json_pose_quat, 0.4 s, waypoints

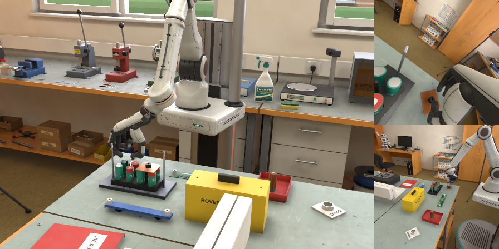R 512 -12 32, 0 1 -100, 22 -97 -1, 16, tips 24 40 155, 24 93 157, 9 62 106, -14 57 94, -30 56 85. Base. Camera 1650 927 686, -81 -48 -33, -52 85 2
{"arm": {"position": [0.512, -0.012, 0.032], "rotation": [0.003, -0.994, -0.113, -0.001], "gripper": 0.016, "thumb": [0.024, 0.040, 0.155], "index": [0.024, 0.093, 0.157], "middle": [0.009, 0.062, 0.106], "ring": [-0.014, 0.057, 0.094], "little": [-0.030, 0.056, 0.085]}, "base": [0.000, 0.000, 0.000]}

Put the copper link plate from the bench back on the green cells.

{"arm": {"position": [0.512, -0.013, 0.001], "rotation": [0.003, -0.994, -0.113, -0.002]}}
